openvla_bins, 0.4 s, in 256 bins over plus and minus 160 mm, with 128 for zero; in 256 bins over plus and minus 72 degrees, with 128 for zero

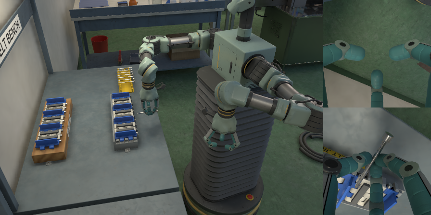R -59 23 1417, 1 81 58, 18 57 -80, 3, tips 0 -17 146, 6 2 147, -6 2 148. L 227 144 1088, 1 82 58, 26 -56 79, 36, tips 0 26 132, 23 -13 132, -22 -13 132. Base. Camera 942, -1 -81 -58

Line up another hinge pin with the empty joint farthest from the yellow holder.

132 167 128 128 128 128 0 128 128 128 127 128 128 128 128 128 128 128 128 128 128 128 64 128 128 128 128 128 128 128 128 128 128 128 128
